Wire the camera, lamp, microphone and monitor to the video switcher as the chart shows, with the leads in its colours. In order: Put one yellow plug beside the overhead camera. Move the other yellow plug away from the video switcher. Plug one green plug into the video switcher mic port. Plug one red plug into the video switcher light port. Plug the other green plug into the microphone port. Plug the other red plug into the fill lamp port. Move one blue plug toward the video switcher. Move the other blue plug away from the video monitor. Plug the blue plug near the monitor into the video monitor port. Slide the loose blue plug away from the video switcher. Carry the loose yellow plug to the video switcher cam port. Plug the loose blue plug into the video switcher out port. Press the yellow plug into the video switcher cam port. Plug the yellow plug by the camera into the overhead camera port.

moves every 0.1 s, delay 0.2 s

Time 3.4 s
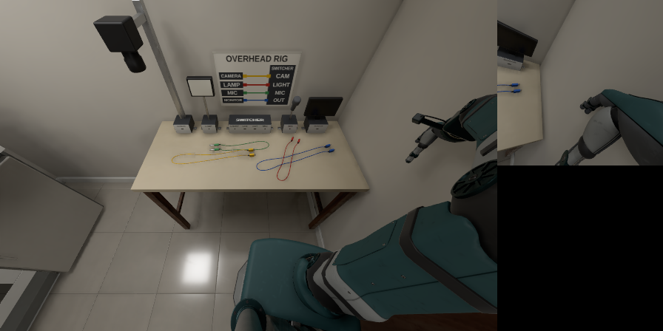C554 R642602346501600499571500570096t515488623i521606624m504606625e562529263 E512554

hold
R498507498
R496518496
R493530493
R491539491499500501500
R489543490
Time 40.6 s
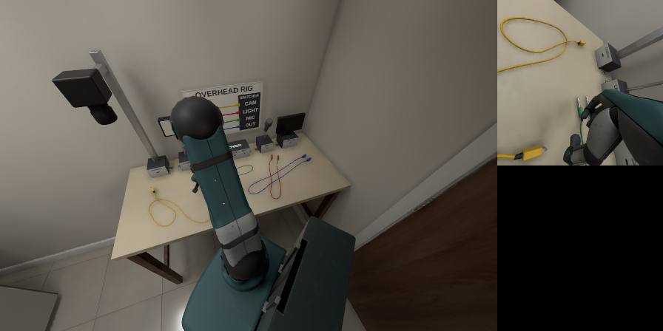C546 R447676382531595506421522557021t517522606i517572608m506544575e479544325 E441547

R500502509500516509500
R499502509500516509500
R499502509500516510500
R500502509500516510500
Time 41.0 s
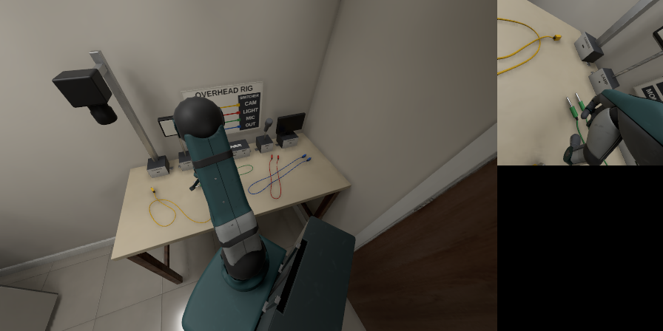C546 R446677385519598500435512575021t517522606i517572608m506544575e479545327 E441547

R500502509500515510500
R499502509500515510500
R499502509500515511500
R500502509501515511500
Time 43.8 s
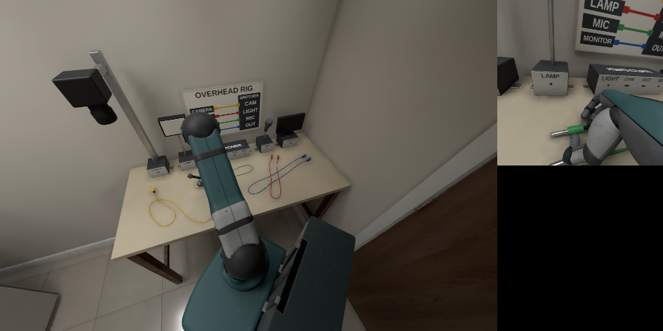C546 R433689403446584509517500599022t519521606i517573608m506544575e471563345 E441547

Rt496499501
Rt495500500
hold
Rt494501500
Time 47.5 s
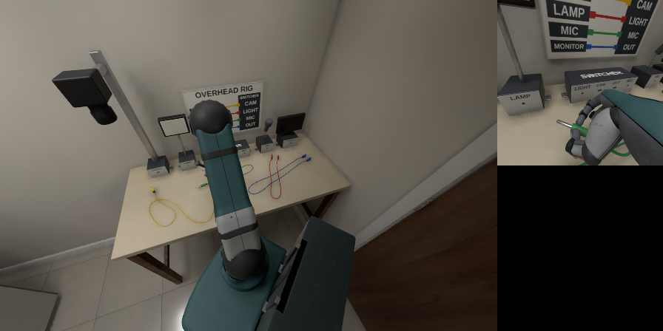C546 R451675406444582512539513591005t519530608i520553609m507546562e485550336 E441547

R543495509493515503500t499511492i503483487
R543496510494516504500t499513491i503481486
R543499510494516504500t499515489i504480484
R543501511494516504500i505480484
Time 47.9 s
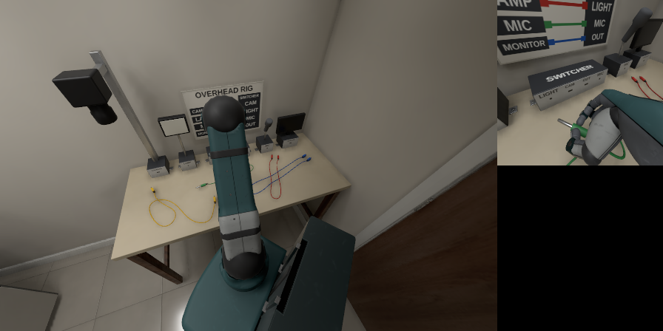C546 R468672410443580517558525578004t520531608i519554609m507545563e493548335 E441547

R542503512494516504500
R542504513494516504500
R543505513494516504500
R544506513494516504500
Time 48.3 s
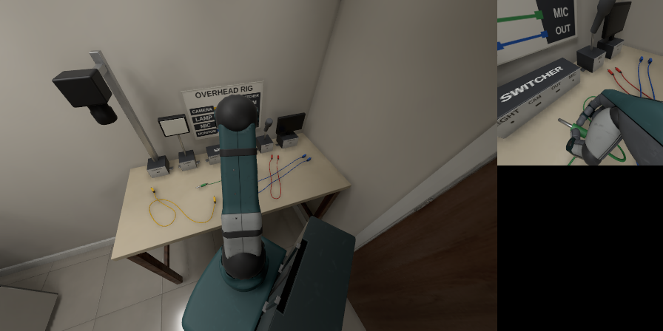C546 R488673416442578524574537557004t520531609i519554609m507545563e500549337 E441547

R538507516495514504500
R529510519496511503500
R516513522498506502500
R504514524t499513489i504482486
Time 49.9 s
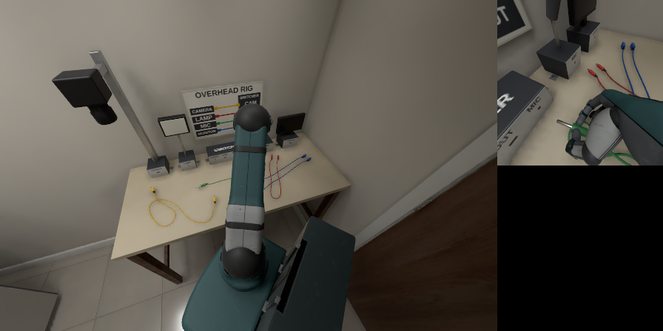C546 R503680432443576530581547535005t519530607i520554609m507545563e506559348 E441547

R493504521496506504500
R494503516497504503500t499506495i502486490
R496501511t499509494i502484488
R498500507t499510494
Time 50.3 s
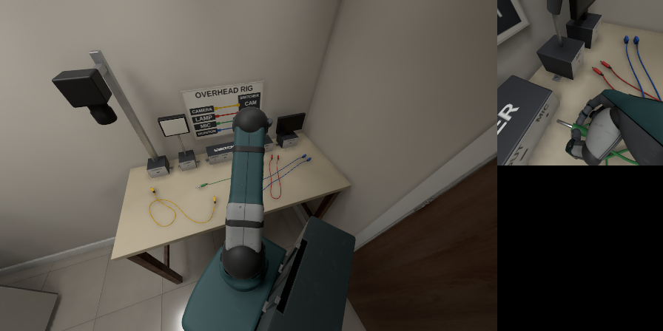C546 R500682440441575530581553526005t519530607i520554609m507545563e504564353 E441547

Rt499505495i503487491m500500499
Rt498504495i502488492
Rt499504495
hold
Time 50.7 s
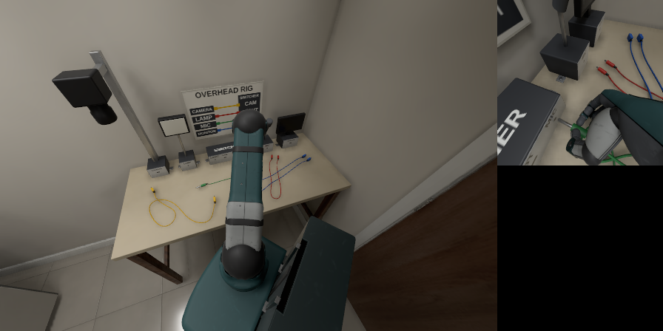C546 R499682442441575530581553526004t519530608i519554609m507545562e504565354 E441547

hold
hold
R499499501
R498498503
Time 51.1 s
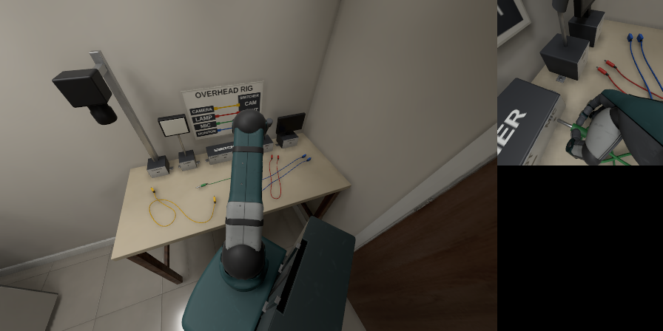C546 R499682442441575530581553526004t519530608i520554609m507545562e504565354 E441547

R498498503
R499499502
R499501502500499500500
R499502502
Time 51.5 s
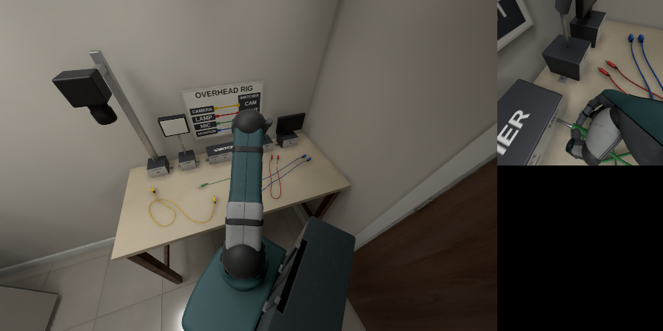C546 R499681443441575530581553526004t519530608i520554609m507545562e504566354 E441547

R499499502
R499497503t499506495i502486490m500500501
R499499503t500508494i503484488
R499501503t500510493i503483487
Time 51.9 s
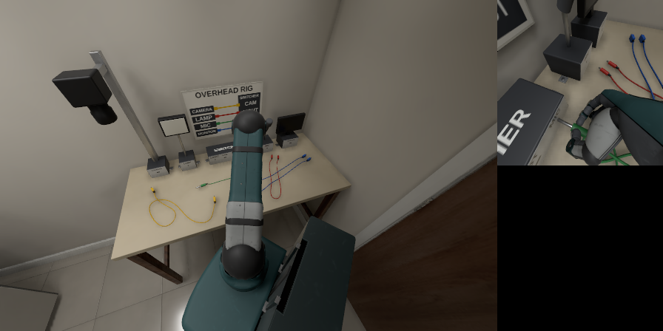C546 R498681443441575530581553527004t518530608i519554609m507545562e504566354 E441547

R499500504t501512491i504481485
R500498502t500508493i504484488
R500498501t500503495i503488491m500500499
hold
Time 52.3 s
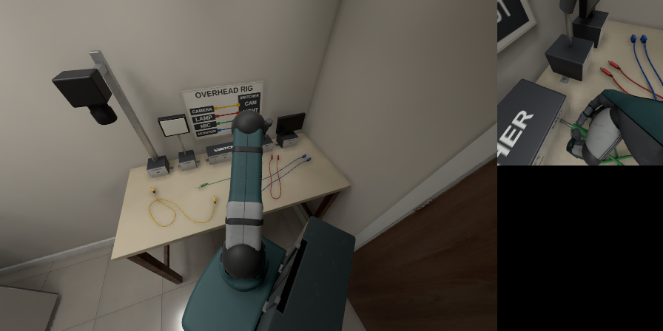C546 R498682444441575530581553527004t519531608i519554609m507545563e504566354 E441547

hold
R500500500t499504496i503489492
R500500500
hold
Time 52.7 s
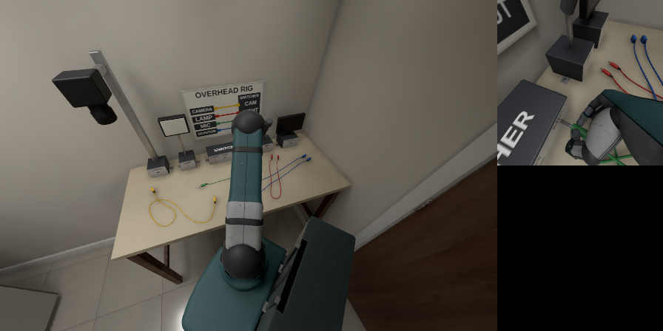C546 R498682444441575530581553527005t519530608i519553608m507545562e504567354 E441547

hold
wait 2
R500501500
R501502501
R500502503
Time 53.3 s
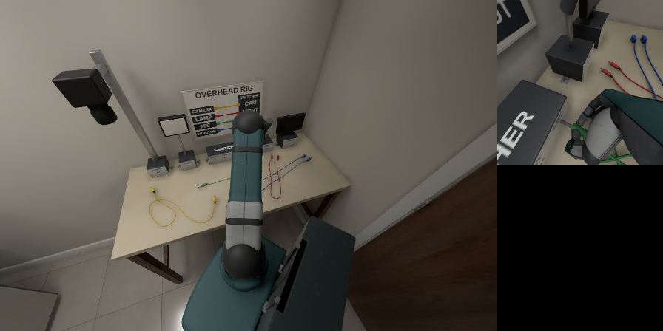C546 R498682444441575530581553527005t519530607i519553608m507545562e504567355 E441547

R499501505
R498500506t499506495i503487491m500500501
R498500507t499508495i503485490
R498500509500499500500t500510494i504484488
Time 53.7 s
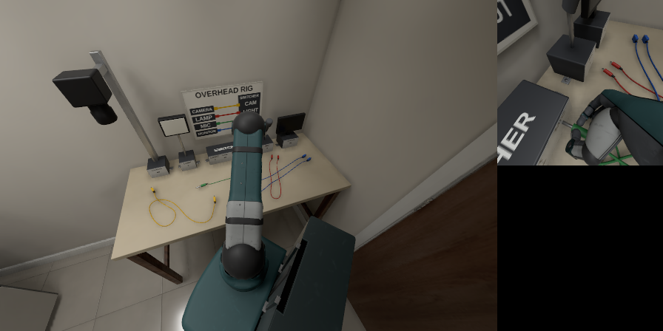C546 R498682446441575530580553527005t519530607i519553608m507545562e503568356 E441547

R497500510t500512492i504482486
R497500509t501513491i505480484
R497499509t501514490i505479483
R496499511501499500500i505480484
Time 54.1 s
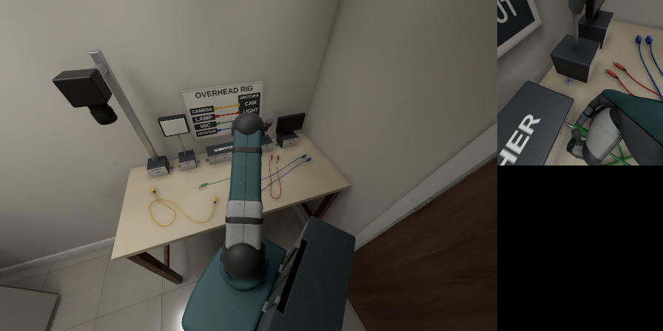C546 R497682448441575529580553527004t518531608i519554609m507545563e503570357 E441547

R495499512
R495499512t502515489i505480484
R496499510
R496499508
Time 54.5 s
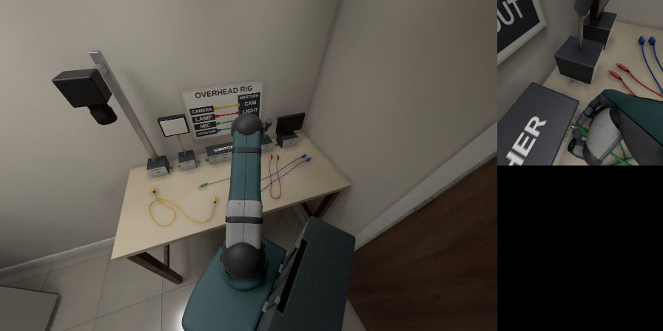C546 R495682451440575529580553528003t517532608i518555609m507545563e502571358 E441547

R498499506
R499499505
R500499503
R500500502
R501500501500500500500
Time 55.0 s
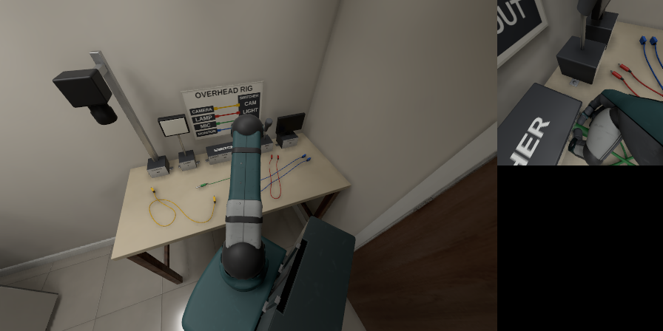C546 R495682451440575529580553528003t517533607i518555610m507545563e502571358 E441547

hold
hold
hold
Rt501508496i502488493
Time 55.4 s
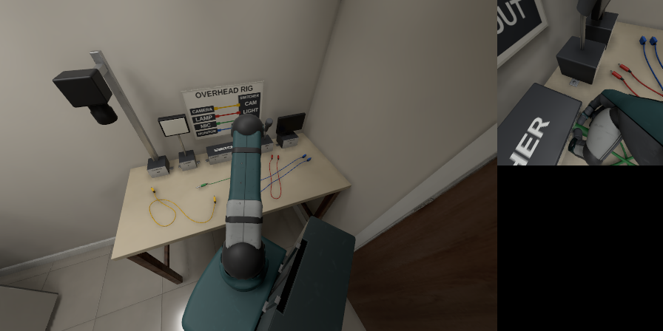C546 R496682451440575529580553528003t517533607i518555610m507545563e503571358 E441547

R501499501t500500499i500499500
Rt499498500i498502500
R500498503t498496501i497505500
Rt499490499i498515499m500499503
R502498499500500500500t499486499i497521497m500499506
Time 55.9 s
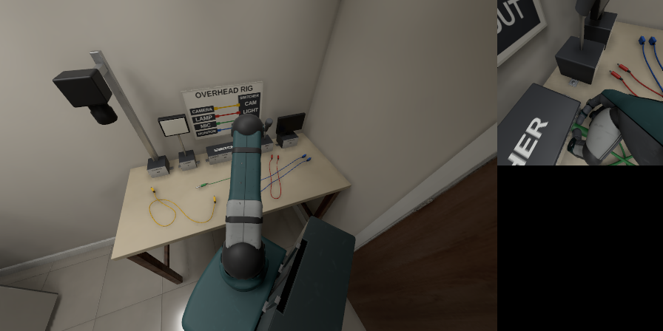C546 R496682451441575529580553528006t517530608i519557610m507545563e503571357 E441547

R507490495500501500500t500492499i498514497
R513481491500502500500t500498500i499505499m500500506
R516472488500503500500t500502499i500499500m500500505
R518467487500503500500i500498500m500499505
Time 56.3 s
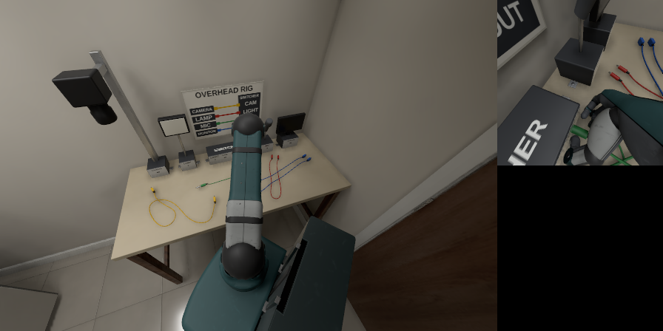C546 R498679450441575530581553527026t516519607i516575607m507544568e504567355 E441547

R519466487501502499500
R521471488503500498500i500499500
R528489492507497495500
R536508497510495492500
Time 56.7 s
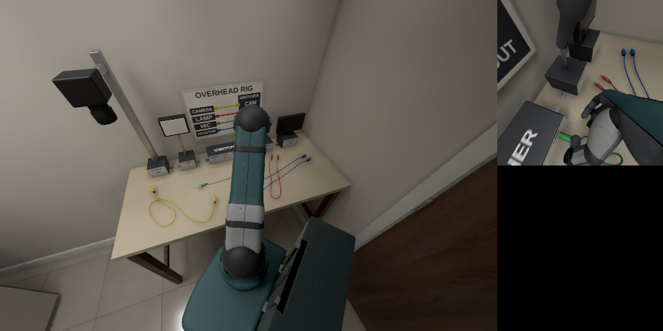C546 R506665445443575533582552525023t516521606i517573607m507543574e507557346 E441547

R540518500511494490500
R540520500512494489500
R539520499512495488500
R538519499511495487500
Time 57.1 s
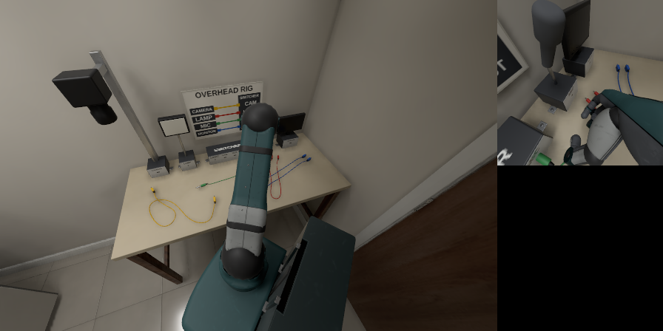C546 R521668444449576540585537538022t516521606i517573607m507543574e514559347 E441547

R538519499510495487500
R537518499510496487500
R532515499508497488500
R525512499506498490500
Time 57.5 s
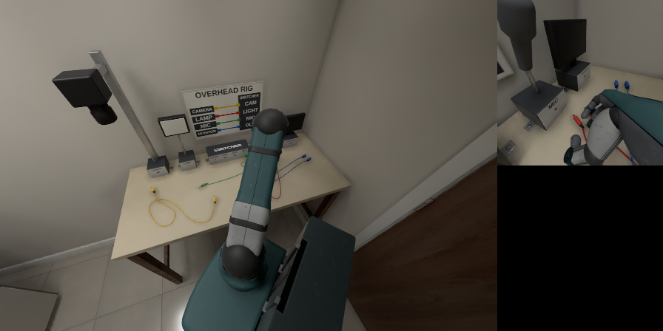C546 R538677444460577549586514549022t516521606i517573607m507543574e521565351 E441547

R515507499504499494500
hold
hold
hold
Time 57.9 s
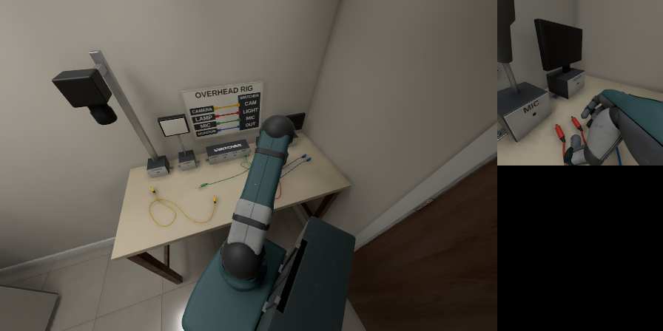C546 R546681444467578554585500552022t516521606i517573607m507543574e524569352 E441547

R495507510500499500500
R490514520500498501500
R490517519499498501500
R493515513500498500500
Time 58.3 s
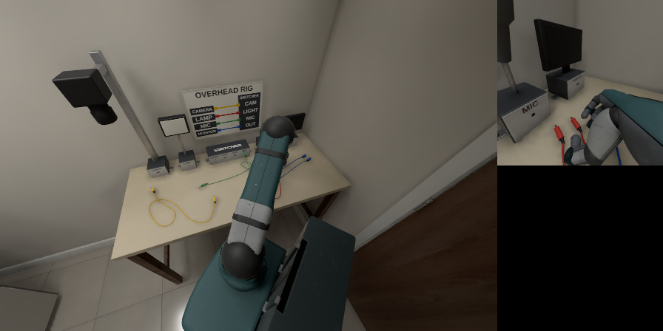C546 R545683447467578554585500553022t516521606i517573607m507543574e524573355 E441547

R496514508
R497513505500499500500
R498509503
Ri499502501
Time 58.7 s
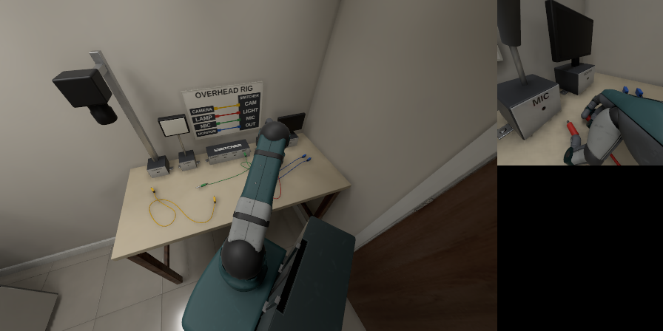C546 R542689453465578553584500555022t516521606i517572607m507543574e523579359 E441547

Rm499501501
hold
Ri499503502
Ri499504502
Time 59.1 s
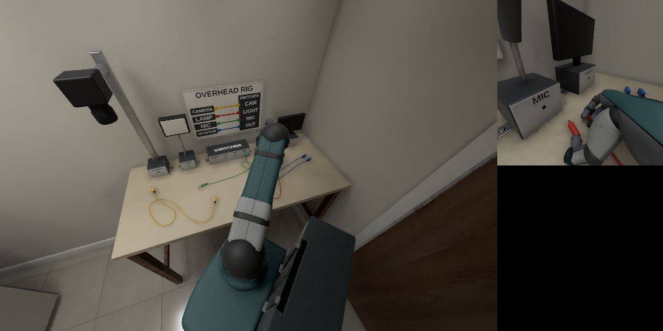C546 R543689453466578553583499555021t516521606i517571606m506543574e524579359 E441547

Rt501505501i500497502
hold
Rt501504500i500496501m501500500
Rt501503500i500496501
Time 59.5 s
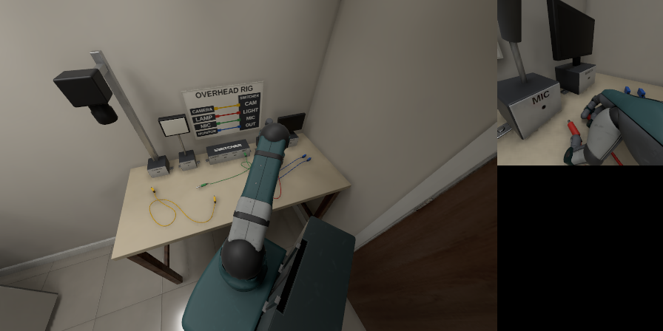C546 R543689453466578553583499555019t516523607i518569607m506544574e524579359 E441547

Ri500496501
Rt500502500i500495500
Rt500503500i500495500
Rt500503500i500495500
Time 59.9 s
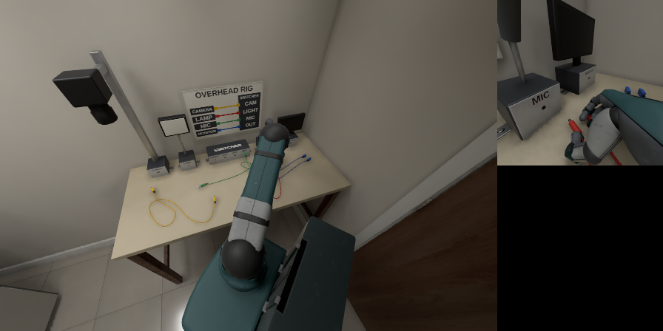C546 R543689454466578553583499555012t517527607i518565608m506544574e524579359 E441547

Rt500504500i500495500
Ri500495500
Rt500503500i500495500
Rt500503500i500495500
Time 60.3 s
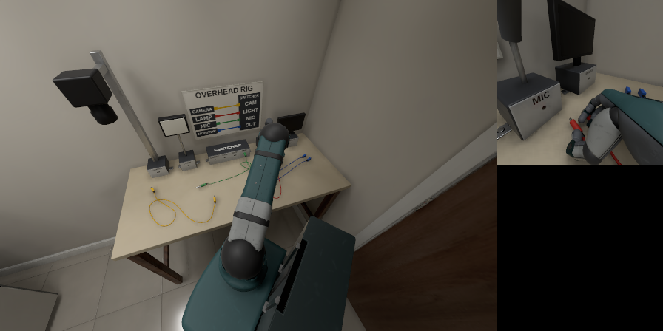C546 R543689454466578553583499556006t517531607i519559608m506544574e524579359 E441547

Rt500501499i500498499
Rt500503497i501497498m500500499
Rt500505497i501496498m500500498
hold
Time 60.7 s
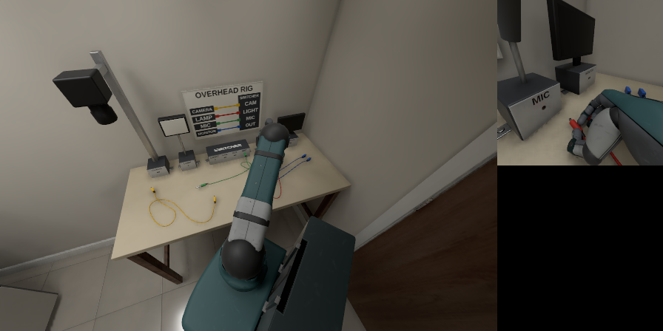C546 R543689454466578553583499555003t518532607i519556608m506544574e524579359 E441547

Rm500499498
hold
hold
hold
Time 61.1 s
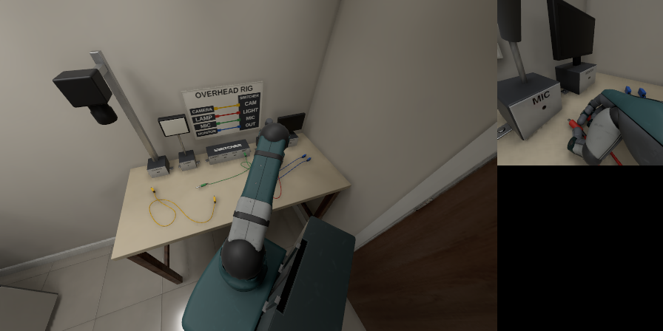C546 R543689454465578553583500555001t519533607i519556607m506544571e523579359 E441547

hold
R500500501500500500500
hold
hold
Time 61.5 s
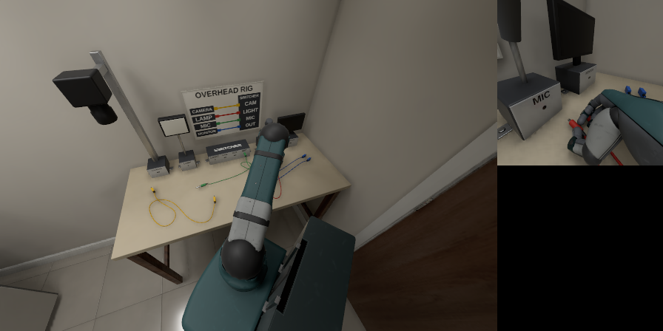C546 R542689453465578552583500555001t519533607i519555607m506543571e523579359 E441547

Rt499504498i500496499
R500500500
hold
Rt500503499
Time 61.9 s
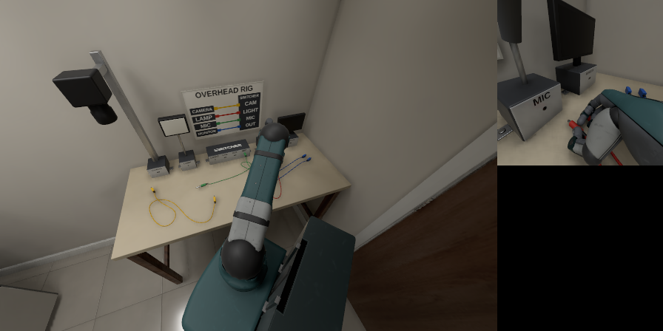C546 R543689454465578553583500555000t518534606i519554607m506543571e523579359 E441547

Rt500502500i500498500
hold
R499503499t499500500i500501500
R498506498t499494501i499509501m500500502
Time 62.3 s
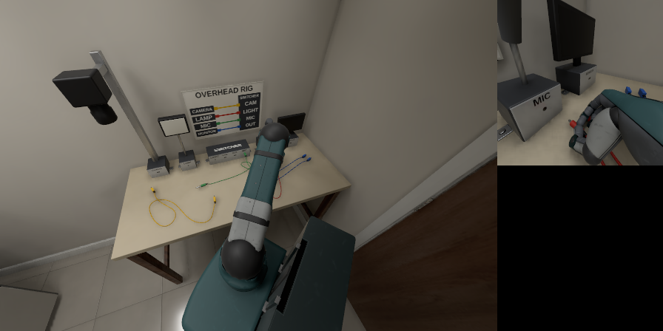C546 R543689454465578553583500555000t518537605i519551606m506543571e523579359 E441547

R498507498t498487502i497518502
R498506498499500501500t498487500i497518502m500500502
Rt499490501i497519503m500500503
Rt500495500i498515501
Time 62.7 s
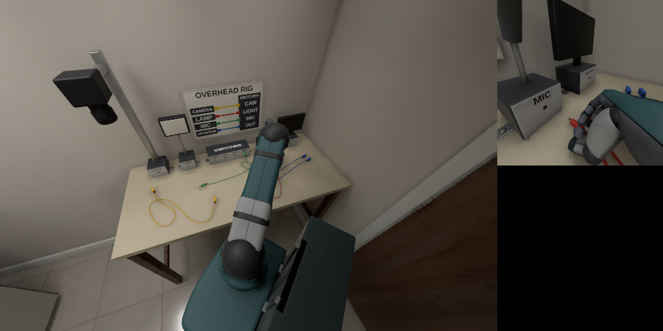C546 R542689453465578553583499555012t517527606i518563606m506543573e523579359 E441547

Ri498512501m500500502
Ri498507501
Rt500499500
hold
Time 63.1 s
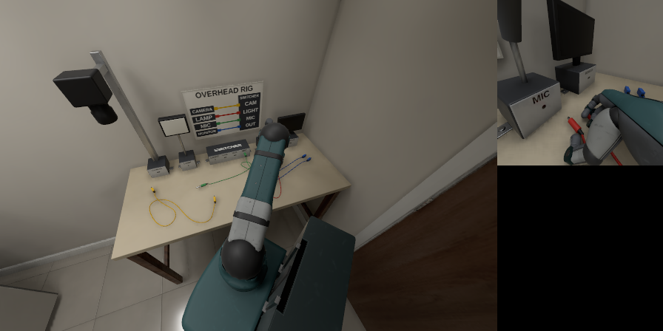C546 R543689453466578553583499555022t517522606i517575607m506543575e524579359 E441547

R497505501i499503502
Rm500501500
Ri499502502
Ri499501502
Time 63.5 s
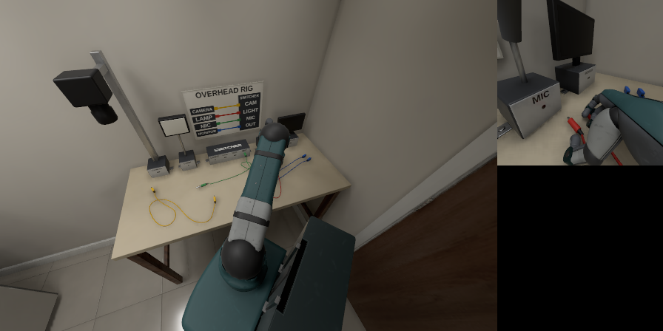C546 R543689453466578553583499555024t517521607i517575607m506543575e524579359 E441547

R498498499
R499486496499501502500
R503479489500502501500i499499501m500499499
R509481478500503501500i500497499
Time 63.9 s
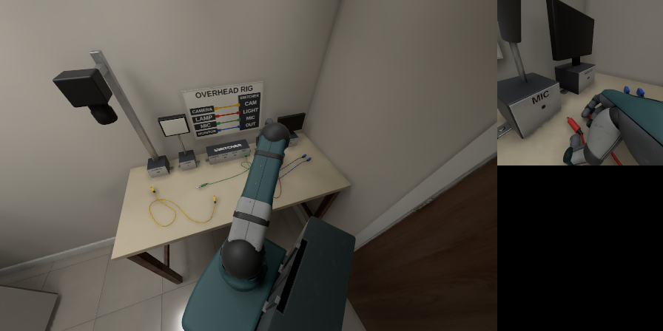C546 R543688452466578552583500555024t517521607i516576609m506544575e523576357 E441547

R509489478500503501500
R505496490
R501500498i500499499
hold
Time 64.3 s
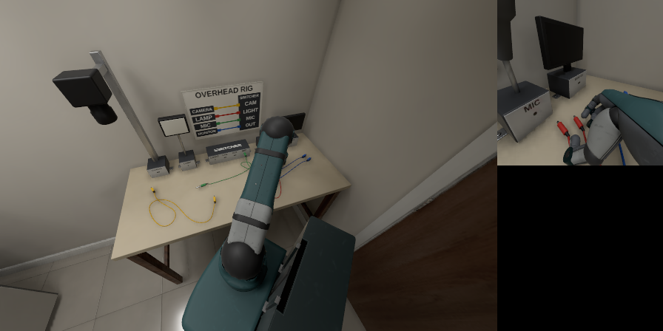C546 R546681445467577554586501552023t517521607i516574608m506543574e524570353 E441547

hold
hold
R501500505497498498500t500501500i500498500
R503499509495496497500t500504499i500496499m500500498
R503499511494495496500t500501500i500499500m500501500
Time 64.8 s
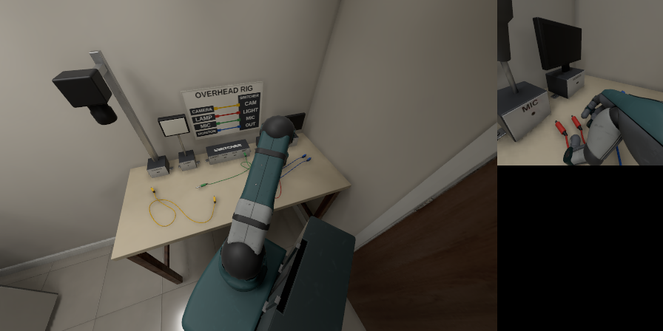C546 R546682445467578553585501552022t517521606i517573607m506543574e524570353 E441547

R502499510494495496500m500500501
R501499506
R501499502499499499500t500499500
hold
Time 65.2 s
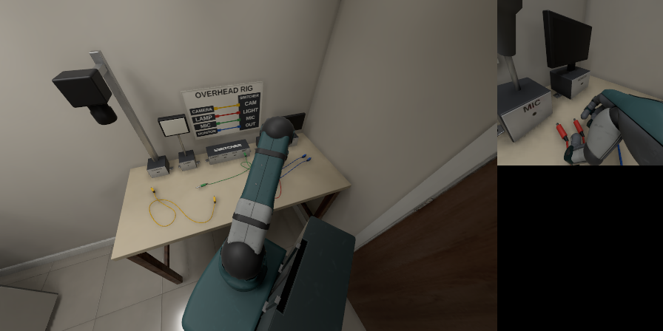C546 R547682449468584544582501558020t517522606i517571607m506543574e524571353 E441547

hold
hold
R494507509500499500500
R489514517500497500500
